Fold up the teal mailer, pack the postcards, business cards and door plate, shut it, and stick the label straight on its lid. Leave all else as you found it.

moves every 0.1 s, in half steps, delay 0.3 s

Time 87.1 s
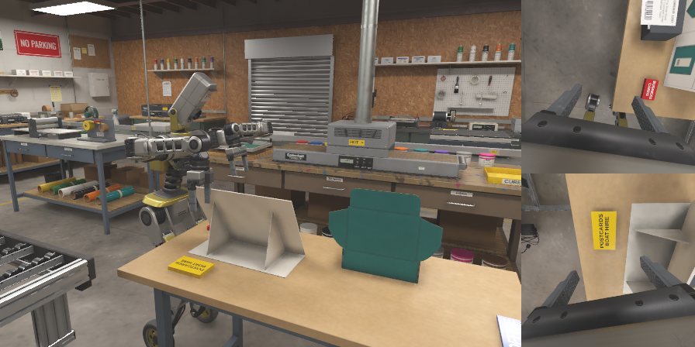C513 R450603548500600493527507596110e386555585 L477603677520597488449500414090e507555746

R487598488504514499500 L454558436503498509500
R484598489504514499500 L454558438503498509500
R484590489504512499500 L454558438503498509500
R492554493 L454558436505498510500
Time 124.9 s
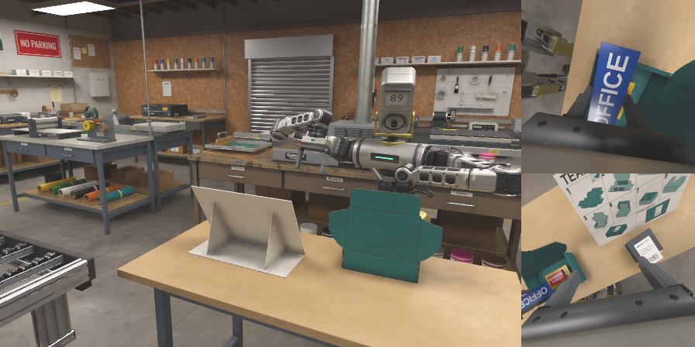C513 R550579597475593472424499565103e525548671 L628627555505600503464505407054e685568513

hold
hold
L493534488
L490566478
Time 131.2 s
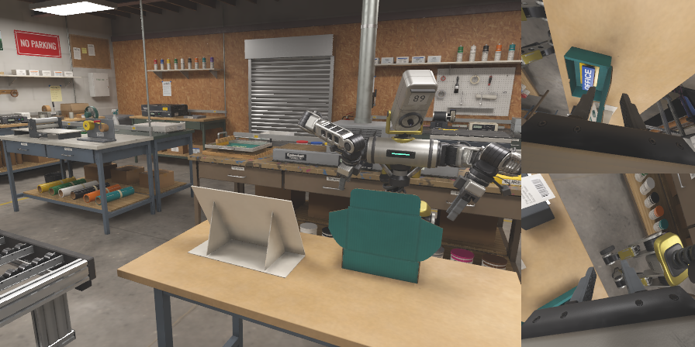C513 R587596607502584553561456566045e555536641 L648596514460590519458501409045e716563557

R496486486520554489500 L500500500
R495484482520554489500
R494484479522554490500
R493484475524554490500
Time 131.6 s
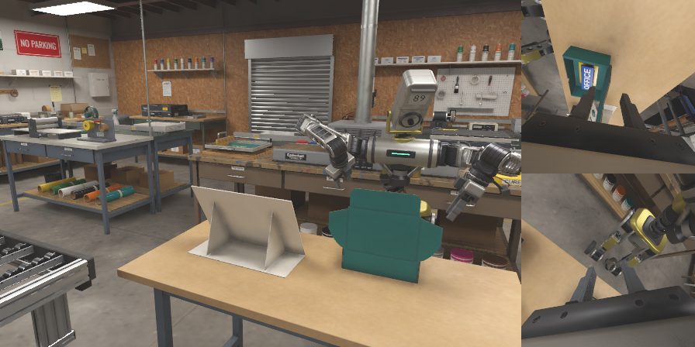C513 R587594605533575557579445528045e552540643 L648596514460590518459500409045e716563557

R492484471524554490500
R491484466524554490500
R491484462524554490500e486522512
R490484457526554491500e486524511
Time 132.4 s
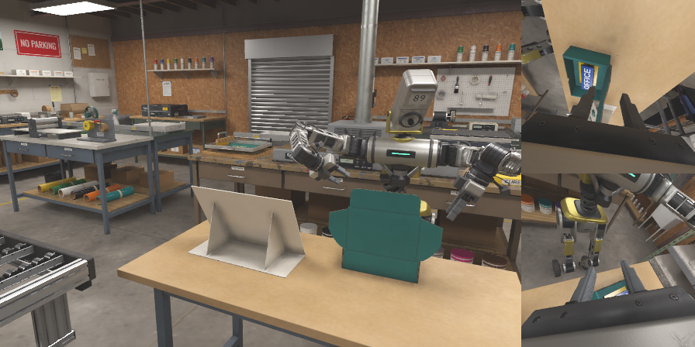C513 R583586592582550529557440444045e546548647 L648596514460590518459500409045e716563557

R486492435531552495500e497512497
R486494429533550495500e502510492
R484496426535550496500
R486496423534550498500
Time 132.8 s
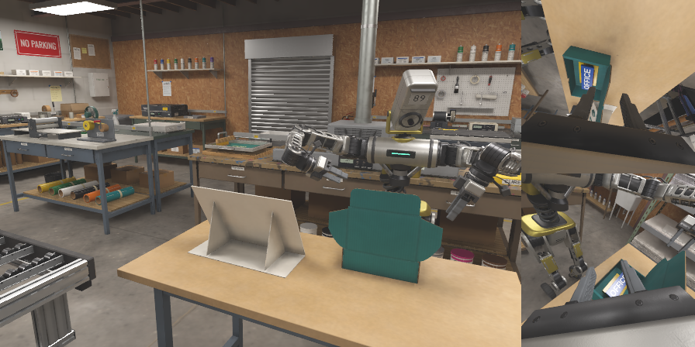C513 R580583580591541504525454415045e545551647 L648596514460590518459500409045e716563557

R485500418534550498500
R484502414536548498500
R485504418535544500500
R492502450521528500500e514502473
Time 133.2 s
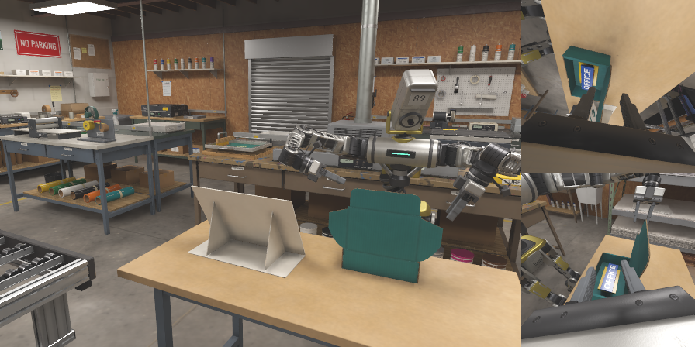C513 R577582563589541480488478403045e547552644 L648596514460590518459500409045e716563557

R499502483e502506494
R498502499
hold
hold
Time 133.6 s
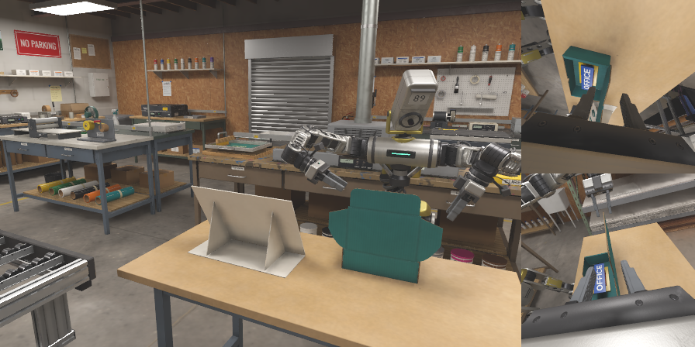C513 R575583547581547464459500409045e551551636 L648596514460590518459500409045e716563557

hold
R521512492 L486532506
R541524481 L471564512
R547528476 L469570514
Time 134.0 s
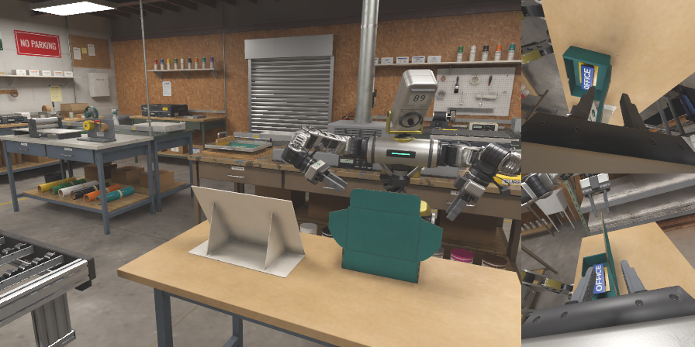C513 R574583547581547463458500409045e551551636 L648596514460590518459500409045e716563557

R541524481 L476556512
R524514490 L485530508
L495510503
hold
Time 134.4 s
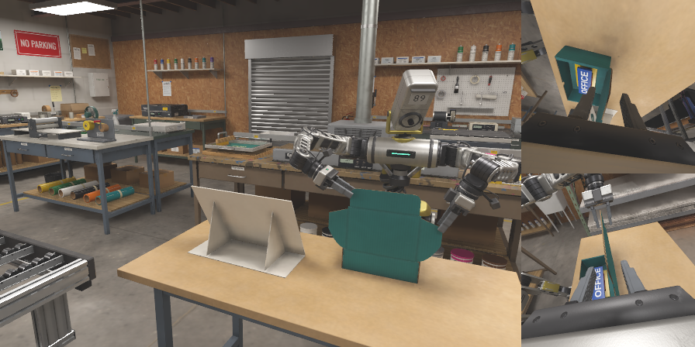C513 R583588543581547463459500409045e552552634 L643608516460590518459500409045e716568556

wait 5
R498500499
hold
R500500500
hold
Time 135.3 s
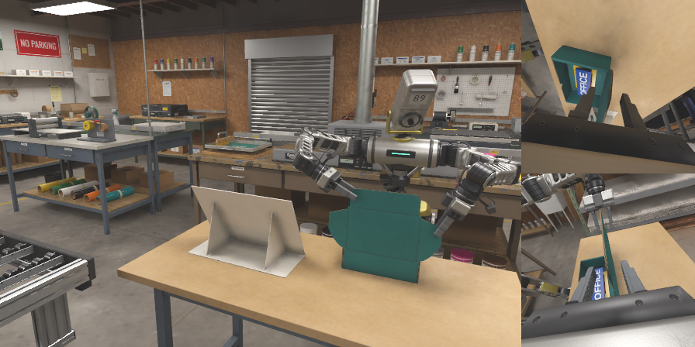C513 R584589543581546463459500409045e553553633 L642611517460590518459500409045e715570556

R500500500502500501460 L500500500500500500460
R500500500502500501460 L500500500500500500460
R500500500500500500475 L500500500500500500460
hold
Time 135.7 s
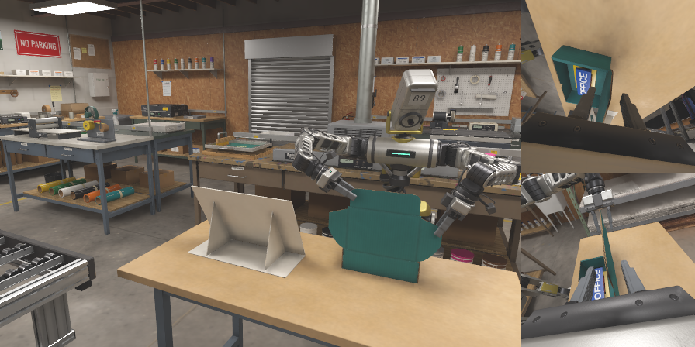C513 R584589543581547463459500409040e553553633 L642611517460590518459500409045e715570556

hold
R500500500
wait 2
R501500502491500503500
R504500507476500512500
R506502514459500519500
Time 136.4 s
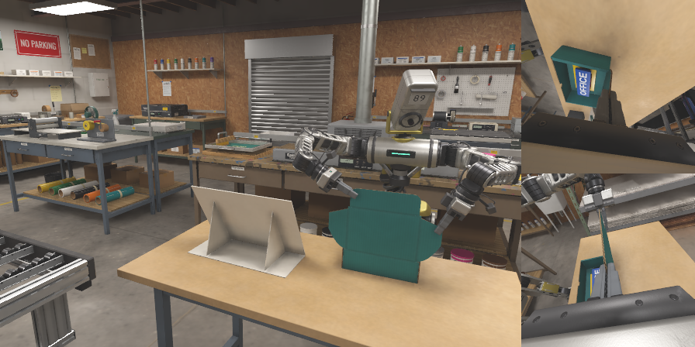C513 R584589543580547464459500409002e553553633 L642611517460590518459500409002e715570556

R507506517447500524500
R509510519440500528500
R509514519432500532500
R509518519428500533500
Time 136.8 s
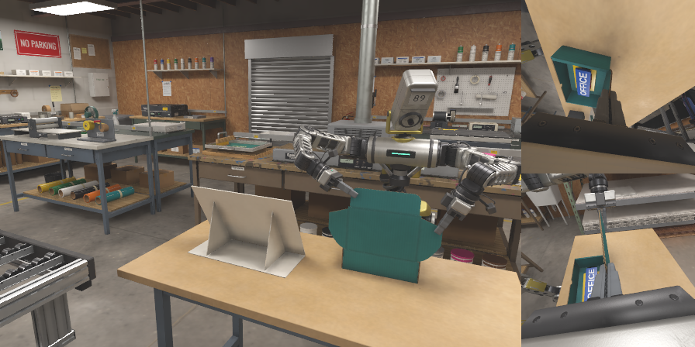C513 R585589544577546455459481411002e549552640 L642611517460590518459500409002e715570556

R507520517430498531500
R507522512433498530500
R507522511435498529500
R506522508438498527500
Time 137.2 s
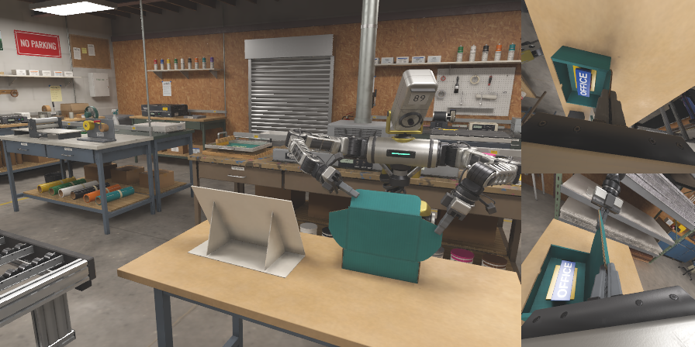C513 R587591549567535434469432433002e540559655 L642611517460590518459499409002e716570556

R505524504440498528500
R506524502440498528500
R504524499440498528500
R503524497437500529500
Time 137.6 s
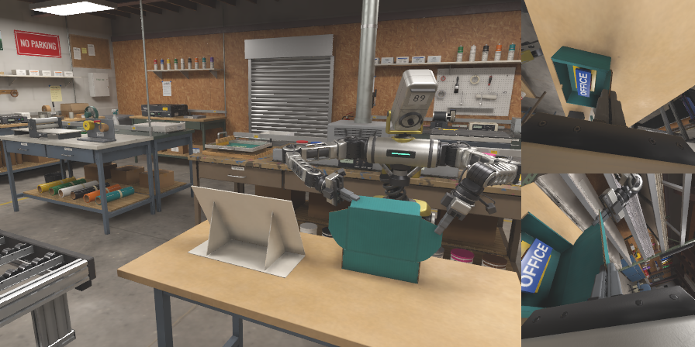C513 R588596551562513422488404475002e538579664 L642611516460590517459499409002e716570556

R502522494440500528500e539582487
R500518492444500525500
R500514492459500519500
R502510494471500512500
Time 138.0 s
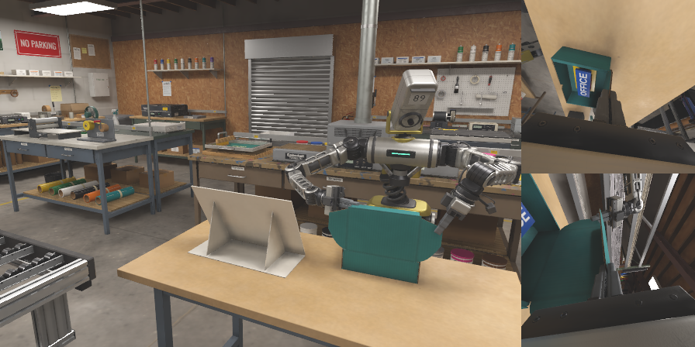C513 R588601552561489422509403521002e544601666 L642611516460590517459499409002e716570556

R503504497483500507500
hold
hold
R502500499500500500540
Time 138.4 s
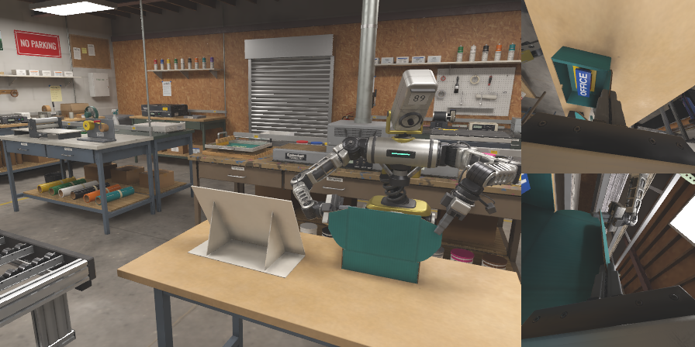C513 R587604550564474428523416550002e550611662 L642611516460590517459499409002e716570556

R502500499500500500540
R502500499500500500534
hold
R500504500
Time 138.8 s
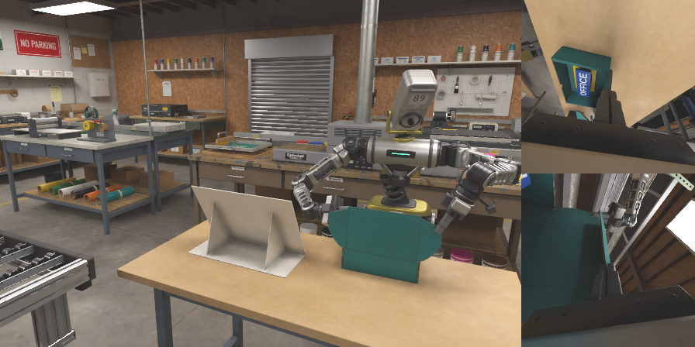C513 R587604550564473428524418552011e551612662 L642611516460590518459499409002e716570556

R489504517509498497500
R471504541521498492500
R460502551525498495500
R462500545520494502500
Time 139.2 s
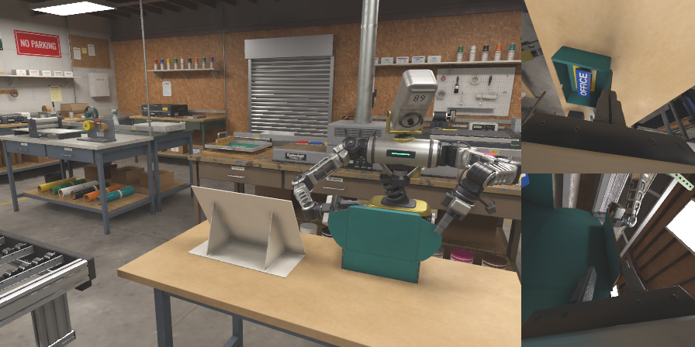C513 R587604550564473428524418552045e551612662 L642611517460590518459499409002e716570556

R469496533511488514500
R475492520503482526500
R479490506499478539500
R482488497495474546500
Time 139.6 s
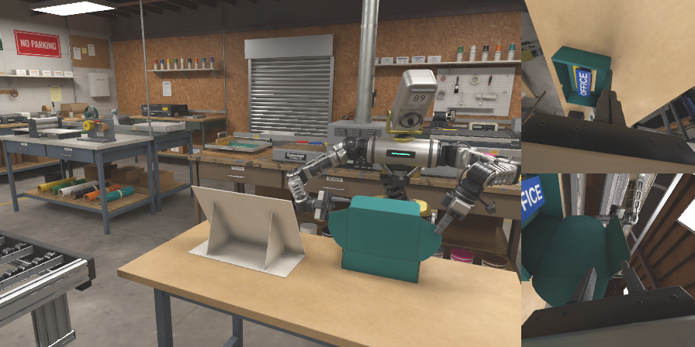C513 R580605560565483426521410539045e545604672 L642611517460590518459500409002e715570556

R486486492493472550500
R486488492493470550500
R484488491493470550500
R482488490493472550500
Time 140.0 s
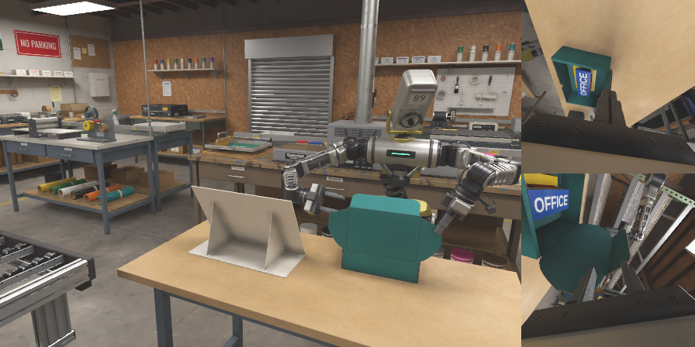C513 R575603562578503438538418544045e541595667 L642611517460590518459500409002e715570556

R481486492491472550500
R479488492491472550500
R478488489493472550500
R478486489493472550500
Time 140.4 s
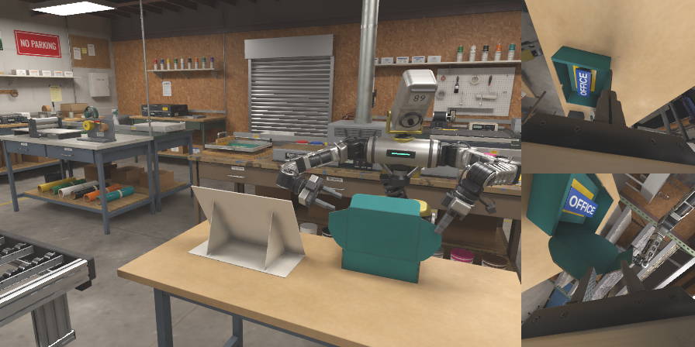C513 R572600560584532455554439558045e541586655 L642611517460590518459500409002e715570556

R478486491493472550500
R476488491493472550500
R476490489492472548500
R477492487493474546500
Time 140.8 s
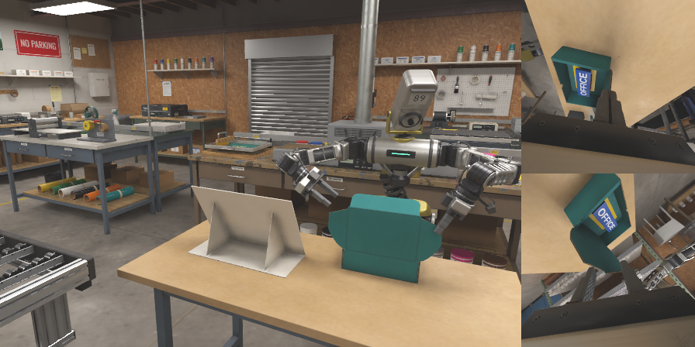C513 R567597558574560470558465574045e545576643 L642611517460590518459500409002e715570556

R486506485494478540500
R498524485497482530500
R510542486496490520500
R520554487497496510500e498514501
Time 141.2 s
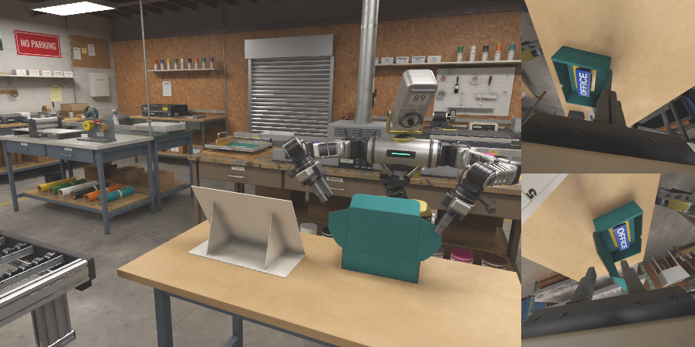C513 R561595555553582480549490587045e549566635 L642611517460590518459500409002e715570556

R522556488499498504500
R522552488
R517534493
R507512498
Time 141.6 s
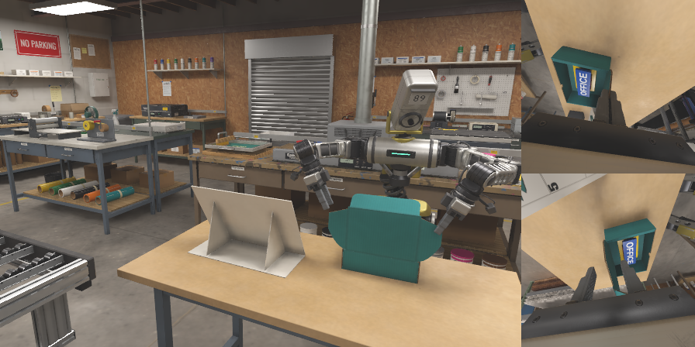C513 R563603552541590482542500591045e551567633 L642611517460590518459500409002e715570556

hold
hold
R500500500500500500460
R500500500500500500460
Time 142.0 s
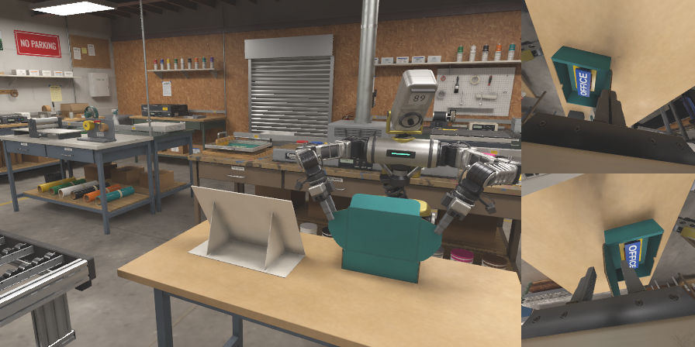C513 R567611550540590482541500591045e551570632 L642611517460590518459500409002e715570556

R500500500500500500464
hold
hold
hold
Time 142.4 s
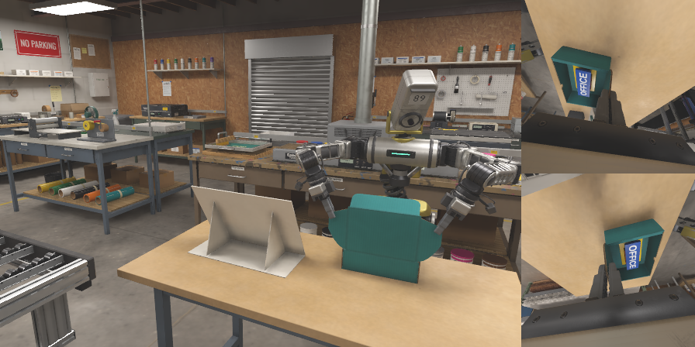C513 R567611550540590482541500591002e551570632 L642611517460590518459500409002e715570556

R501500502500506500500 L501500502500494500500
R502500507500518500500 L502500509500480500500
R505500512500534500500 L504500516501462498500
R512500516500550500500 L504500522502448499500
R517500520500562500500 L502500528500440500500
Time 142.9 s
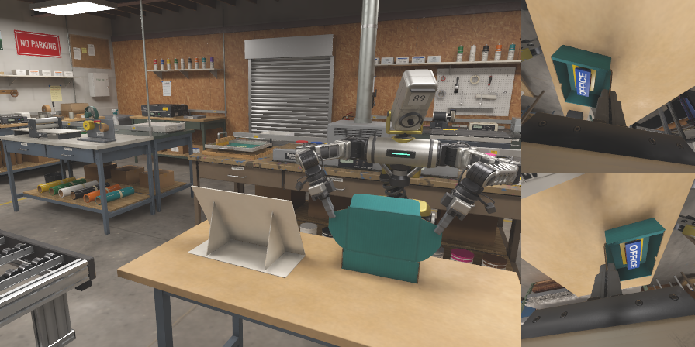C513 R567611551539590480545500589002e551570633 L642611517459590516462499407002e716570556

R521500519502568501500 L499500531500432500500e547482510
R525500516502572499500 L495500532502428499500
R528500512502574499500 L491500531502428499500
R530500511502574501500 L487500530502428499500
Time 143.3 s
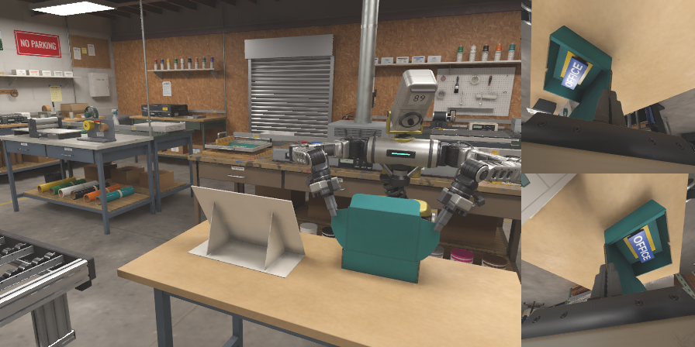C513 R570611555528590466576501565002e544570643 L643611522456590498503499400002e728570558

R532500505502572501500 L483500528502428501500
R531500501502570499500 L480500523502430501500
R530500498502568499500 L477500520502434501500
R526500495500562500500 L478500517502440501500
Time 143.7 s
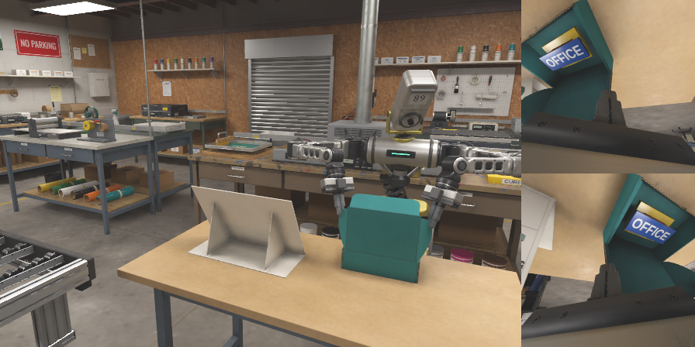C513 R576611557506590456599501514002e542567647 L640611529464590475556499417002e731566559

R522502496498550499500e524484461 L481500513499448502500
R516504501493536502500e515488477 L488504513494462505500
R513510512486518506500e501502498 L499508518485482508500
R512516522476506510500 L508514523478496512500
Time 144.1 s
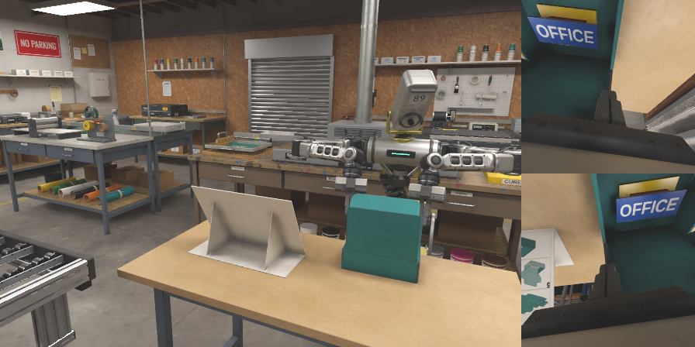C513 R582611557484589458594500466002e547564639 L636611533479589460588500453002e721563557

R512522529471500514500 L513520527471500514500
R514526531466500515500 L514526529466500515500
R512530531466500517500 L514530529464500516500
R513532527466500515500 L513530527466498515500e499530498
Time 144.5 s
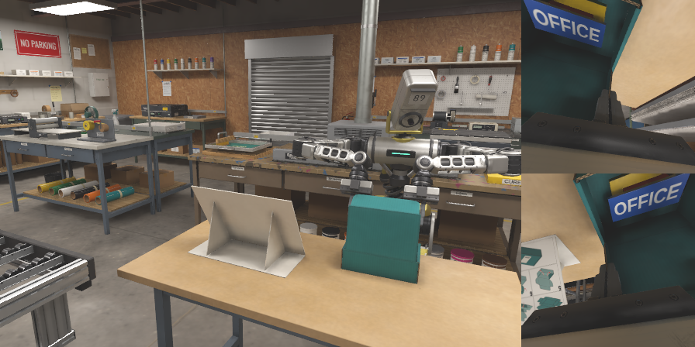C513 R585613560474581448589499455002e547564638 L636613537478581446593501464002e719563557

R510532524469502514500 L512532524468498516500
R509526519476502512500e508510486 L509526519475500513500
R505514510488500505500e505490489 L505514512488500507500
Re501494498
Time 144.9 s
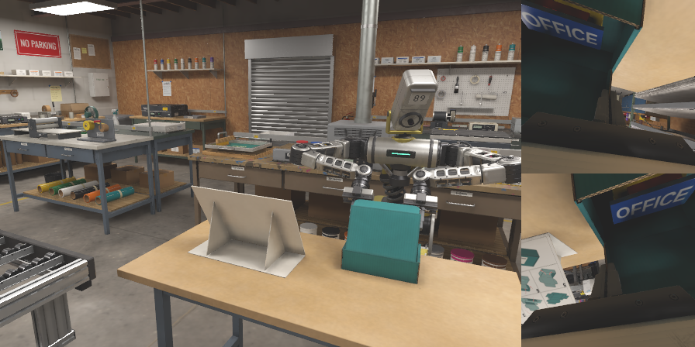C513 R588619566465559427589498455002e545572641 L639620543470559426593502464002e721570557

hold
hold
R500500500500500500518
hold
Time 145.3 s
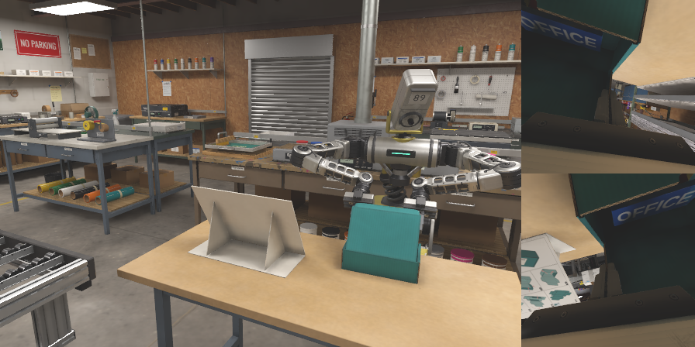C513 R589622568463551422590497456002e546573640 L640622545468551420593503464002e719574557

hold
hold
R498500499
hold
R502500509507500498500
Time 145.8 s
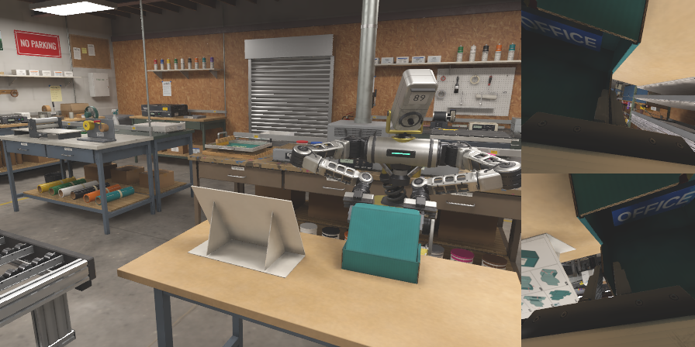C513 R589622568463551422590497456020e546573640 L640622545467551420593503464002e719574557

R509500534521496494500
R511496555533492489500
R503490561540494485500e481458542 Le502500501
R492484556545496482500e482452547
R480472540548498479500e486452548
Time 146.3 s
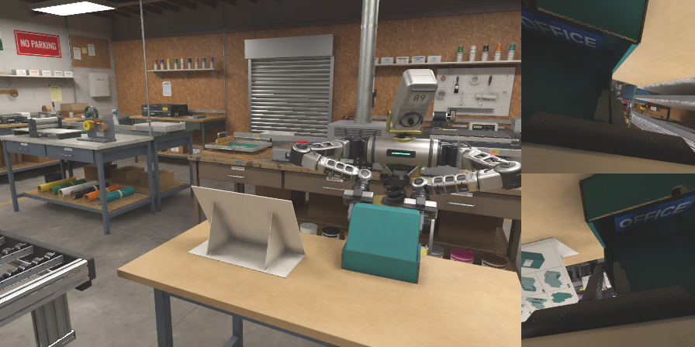C513 R590622573466560427590499457020e545572641 L640622545467551420593503464002e719574557

R471458521548500479500
R466448496544500480500
R464446468539500482500
R467452442534500485500
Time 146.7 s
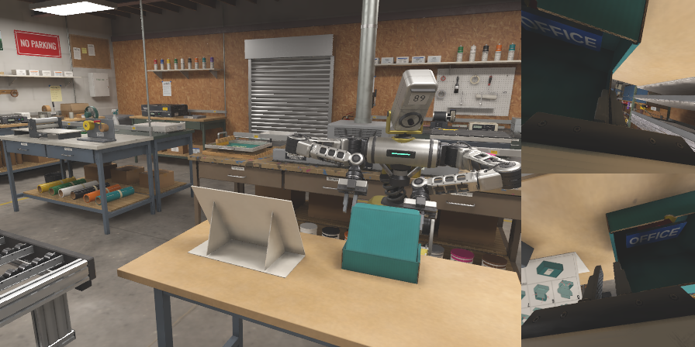C513 R587617584478585452591500460020e541562651 L640622545468551420593503464002e719574557

R474460427529500488500
R482472420522500490500
R497482418517500493500
R520492425512500495500
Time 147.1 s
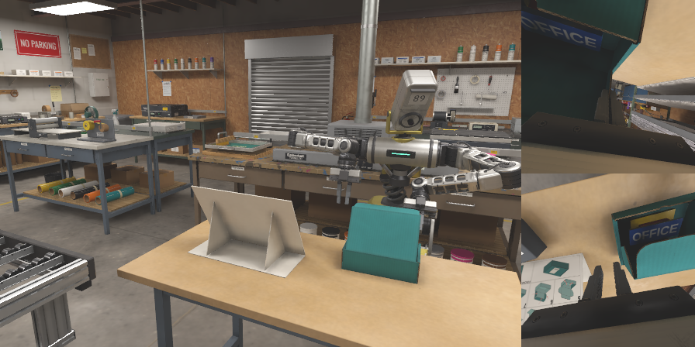C513 R579606575490597478592500460020e543556649 L640622546468551420593502464002e719574557

R544502436507502498500
R566510447
R580516455
R583520466
